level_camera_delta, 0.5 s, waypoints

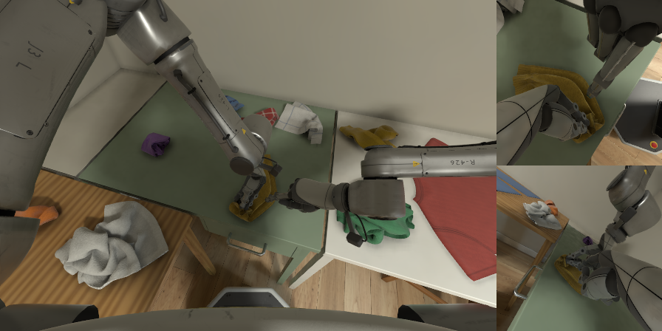R 119 552 259, -21 97 12, -85 -24 47, 0, tips 27 86 102, 31 119 131, 5 43 70, -11 41 64. L -16 573 285, -44 71 -54, -45 -70 -55, 0, tips 18 -49 134, 28 -58 137, 6 -58 132, -11 -51 129. Base. Head 0 53. Camera 1390, 0 80 59, 100 0 0

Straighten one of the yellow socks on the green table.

R500500500t500500501i500500500m500500499r500500500 L501504502495500504500t505463479i490527487m500503499r500500500 B500500500 E500500
